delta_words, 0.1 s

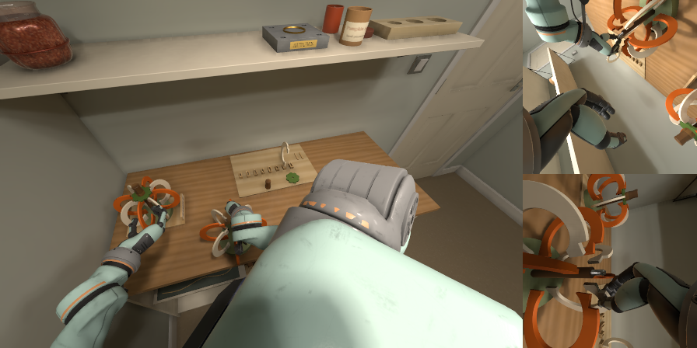R -70 601 350, 28 84 47, -79 -8 60, 2, tips 13 31 105, 19 44 106, 4 46 105. L -292 444 241, -55 25 79, -82 -2 -57, 35, tips 12 -15 104, 18 -63 105, 3 -63 105. Base. Head -57 49. Camera 750, 0 76 66, 100 0 0

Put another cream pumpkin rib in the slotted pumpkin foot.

R down 1 away 1 open 1t500499500i500501500m500501500 L right 0 tipaway 0 open 1t500500500i500500500 B500500500
